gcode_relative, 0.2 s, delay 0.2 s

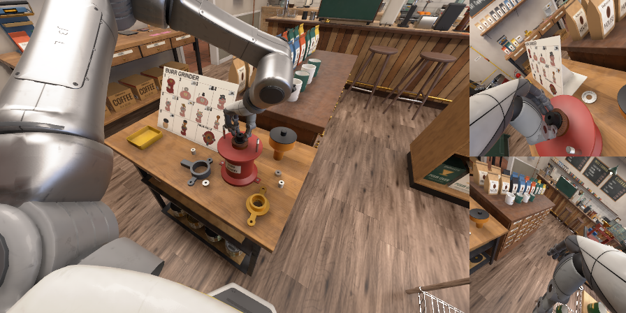R 406 -389 444, 0 0 -100, 100 0 0, 104, tips 9 -10 133, 25 112 135, 7 113 135, -11 113 131. L 541 203 198, -1 0 -100, -39 -92 1, 30, tips 15 -28 134, 26 -74 135, 7 -74 135, -11 -43 71. Base. Head 25 45. Camera 128 32 546, 64 30 -71, 42 -91 0

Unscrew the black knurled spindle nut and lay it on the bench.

T1 G91 G1 X0.0 Y0.4 Z0.1
T2 G91 G1 X-0.5 Y0.2 Z-0.2 A0.0 B0.4 C-24.5 S30.1
